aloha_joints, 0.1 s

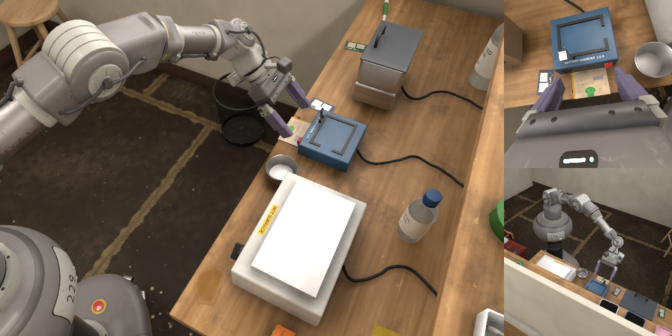R joints -24 66 9 54 -60 61 -77, 722 196 51, 49 -49 -73, -71 -70 0, 94. Torso joints 45. Camera 450 -373 715, 16 56 -81, 96 -30 -1
[-0.411, 1.153, 0.163, 0.938, -1.047, 1.064, -1.341, 1.00, 0.045]

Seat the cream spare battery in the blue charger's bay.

[-0.412, 1.212, 0.148, 0.899, -1.059, 1.045, -1.330, 1.00, 0.045]
